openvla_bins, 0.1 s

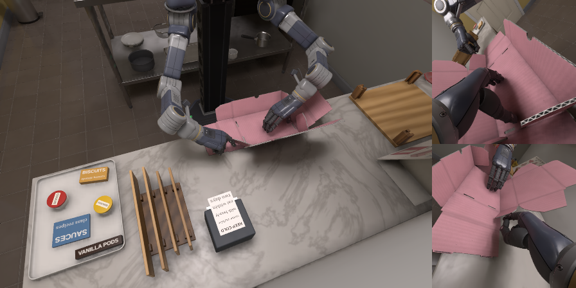R 9 19 851, 14 55 82, 99 -9 -10, 0, tips 32 78 94, 28 108 123, 5 40 64, -10 38 59, -22 38 55. L 251 -85 943, 1 67 74, 95 -24 21, 92, tips 14 7 124, 20 -100 125, 4 -100 125, -13 -100 122, -28 -100 105. Base. Camera 1567, 3 -55 -83

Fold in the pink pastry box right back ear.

132 118 131 128 136 137 0 128 128 128 128 129 127 128 128 128 128 128 128 128 128 128 128 128 128 128 128 128 239 128 129 128 128 128 128 128 128 128 128 128 128 128 128 128 128 128 128
